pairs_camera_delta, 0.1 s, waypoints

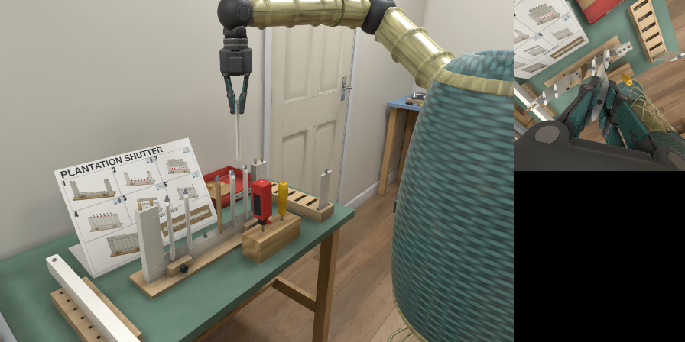R -52 -178 954, 0 92 39, 100 0 -1, 11. Base. Camera 623, 0 -92 -39

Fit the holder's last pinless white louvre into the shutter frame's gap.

position x=-59 y=+21 z=-47 rotation rx=-0.3 ry=-7.8 rz=-2.6 grip=-11 | base forward=+0 left=+0 turn_left=+0.0
